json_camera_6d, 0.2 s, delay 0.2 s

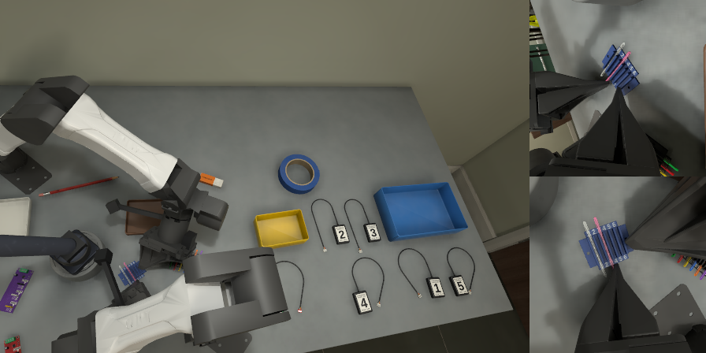R -273 229 721, -9 2 100, 86 -50 8, 0. L -267 192 734, -33 91 26, 17 -21 96, 0. Camera 1578, 19 -46 -87
{"right": {"position": [-0.273, 0.229, 0.721], "rotation": [-0.503, -0.864, -0.029, 0.860, -0.504, 0.084], "gripper": 0.000}, "left": {"position": [-0.267, 0.192, 0.734], "rotation": [-0.928, -0.361, 0.085, 0.170, -0.209, 0.963], "gripper": 0.000}}

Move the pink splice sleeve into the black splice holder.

{"right": {"position": [-0.281, 0.231, 0.711], "rotation": [-0.497, -0.867, -0.030, 0.861, -0.497, 0.113], "gripper": 0.015}, "left": {"position": [-0.273, 0.194, 0.730], "rotation": [-0.930, -0.356, 0.093, 0.175, -0.205, 0.963], "gripper": 0.000}}
